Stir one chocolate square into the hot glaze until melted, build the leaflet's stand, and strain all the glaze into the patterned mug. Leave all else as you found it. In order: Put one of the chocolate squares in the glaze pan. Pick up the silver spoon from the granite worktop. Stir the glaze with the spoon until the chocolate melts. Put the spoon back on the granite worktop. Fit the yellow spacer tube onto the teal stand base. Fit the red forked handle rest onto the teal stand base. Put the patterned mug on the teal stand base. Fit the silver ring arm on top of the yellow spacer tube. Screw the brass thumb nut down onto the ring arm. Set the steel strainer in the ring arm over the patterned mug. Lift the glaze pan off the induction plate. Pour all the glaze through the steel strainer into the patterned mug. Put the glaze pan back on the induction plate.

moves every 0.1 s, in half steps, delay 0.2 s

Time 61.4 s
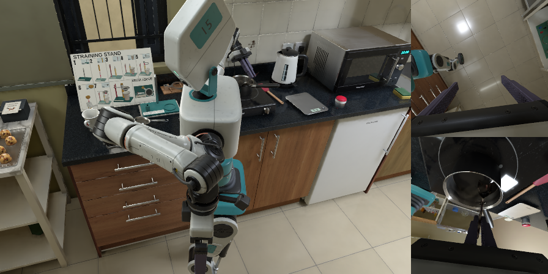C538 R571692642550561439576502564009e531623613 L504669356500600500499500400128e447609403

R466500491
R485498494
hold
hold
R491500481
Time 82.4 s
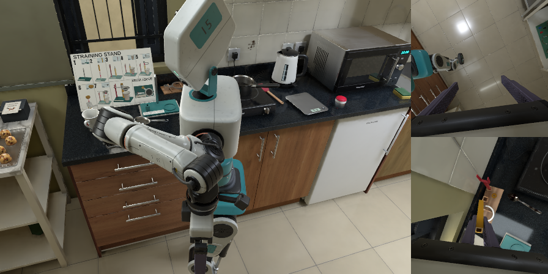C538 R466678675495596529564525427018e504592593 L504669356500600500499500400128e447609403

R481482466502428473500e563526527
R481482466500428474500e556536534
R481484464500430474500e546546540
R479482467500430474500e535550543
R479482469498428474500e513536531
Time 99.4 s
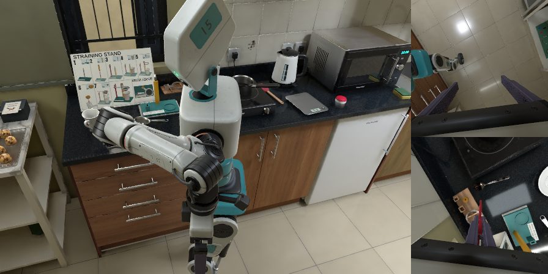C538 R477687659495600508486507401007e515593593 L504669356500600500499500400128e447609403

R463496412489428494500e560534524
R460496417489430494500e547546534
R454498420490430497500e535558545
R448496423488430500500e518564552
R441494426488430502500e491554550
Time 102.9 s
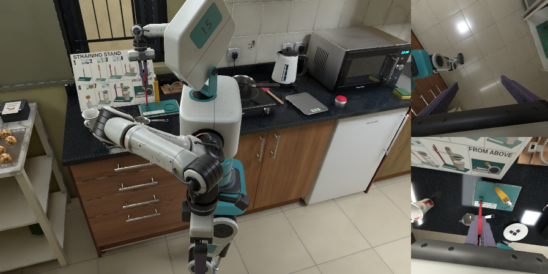C538 R425689603508596475595500531007e495619614 L504669356500600500499500400128e447609403

R500506500
R500508500
R500508500
R500506500
R500504500
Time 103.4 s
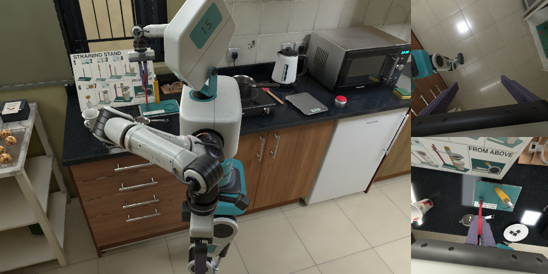C538 R425690603508596475595500531007e495620614 L504669356500600500499500400128e447609403

R500504500
hold
hold
R500500500
hold
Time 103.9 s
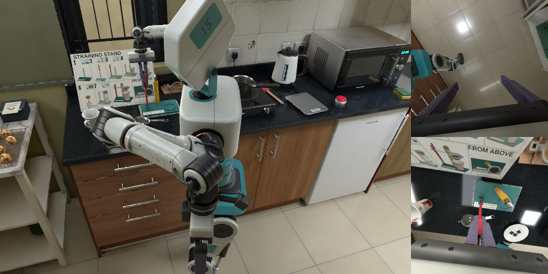C538 R426691603508596475595500531007e495620615 L504669356500600500499500400128e447609403

R500502500
R500508500
R500516500
R500524500
R500528500
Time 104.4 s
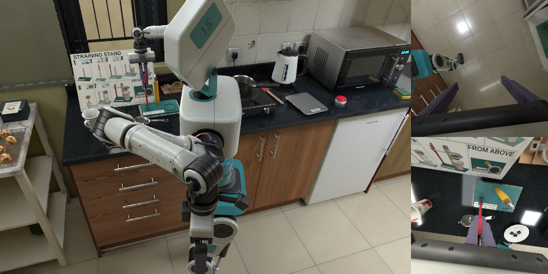C538 R426692603508596475595500531007e495620615 L504669356500600500499500400128e447609403

R500522500
R498516500
R500510500
R500506500500500500527
hold
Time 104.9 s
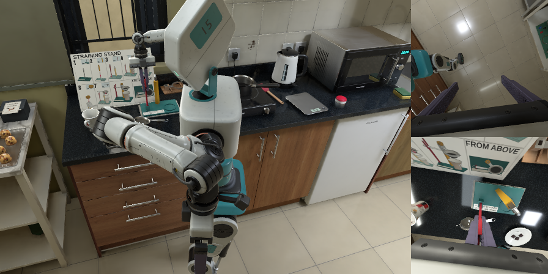C538 R425698603508596475595500531007e494622616 L504669356500600500499500400128e447609403

hold
hold
hold
hold
hold
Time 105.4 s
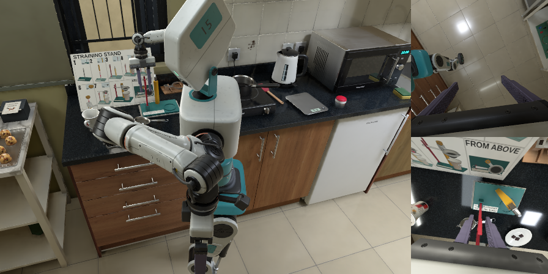C538 R425698603508596475595500531034e494623616 L504669356500600500499500400128e447609403

hold
hold
R500488500
R500472500
R500448500
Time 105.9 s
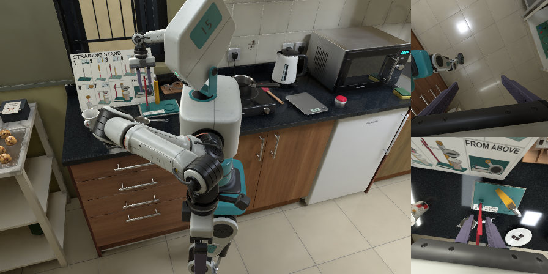C538 R426698603508596475595500531034e494623616 L504669356500600500499500400128e447609403

R500436500
R500456500e500498500
R500486500e499520510
R500500500500500498540e500526512
R503484493500498502540e507508505
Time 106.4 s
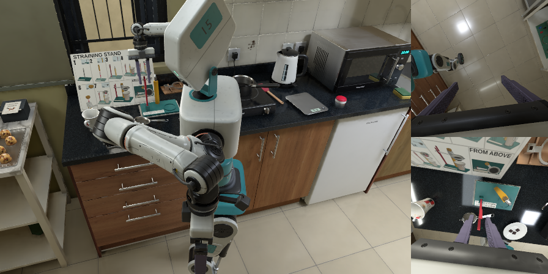C538 R425686603508597475595500531034e495619614 L504669355500600500499500400128e447609403

R508460483499498506540
R519464461498496512540
R528492441497494521540
R529512437497494523540
R522518442497494519540e543564520
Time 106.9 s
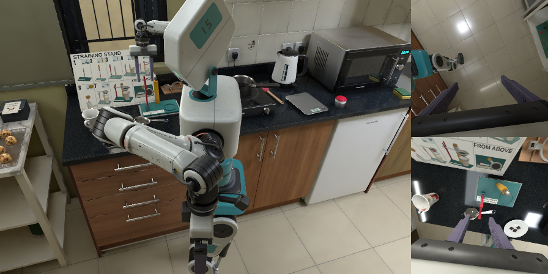C538 R428681597501597474594507533067e500623617 L504669355500600500499500400128e447609403

R519518447498494516540e539528506
R519518447499492518540e550492495
R515522437496492525537e561476487
R506528428496490527500
R484530432499488520500
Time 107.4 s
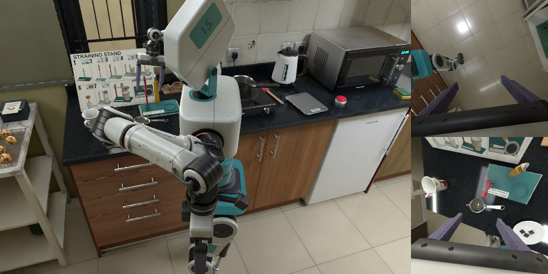C538 R434686581484595472588526538113e514634621 L504669356500600500499500400128e447609403

R466528444504488512500
R461520465505492503500
R470512488e434592518
R473506498504498497500e429610510
R473504494506496497500e421594499
